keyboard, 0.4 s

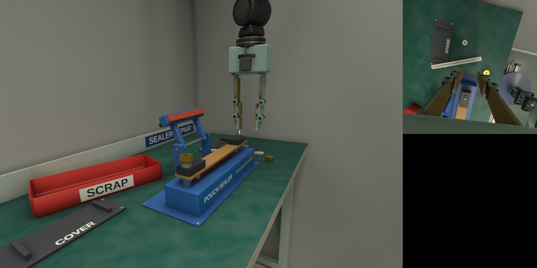R 154 135 721, 0 100 2, 89 1 -46, 48. Camera 257, -1 23 97, 100 3 0

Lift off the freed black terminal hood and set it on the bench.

> a42 r13 s69 e3
